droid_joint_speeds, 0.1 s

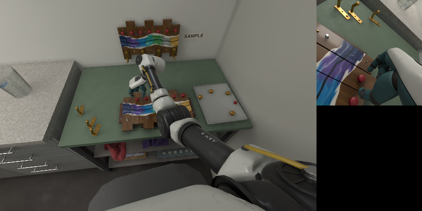R joints 47 -11 52 28 -88 -71, 589 -27 78, 0 0 -100, 18 98 0, 25, tips 16 20 124, 15 75 125, 6 44 68, -10 42 59, -22 40 54. Torso joints 442. Base. Head -14 54. Camera 65 -19 685, 57 -14 -81, -24 -97 0

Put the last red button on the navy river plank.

[-0.67, 0.28, 1.23, -0.09, -0.01, 0.95, 0.73, 0.000, 0.000, 0.000, 0.000, 0.000, 0.000, 0.001, -0.003, 0.018, 0.000, 0.000, 0.000, -0.005, 0.010, 0.004, 0.000, 0.000, 0.000, 0.00, 0.00, 0.00]
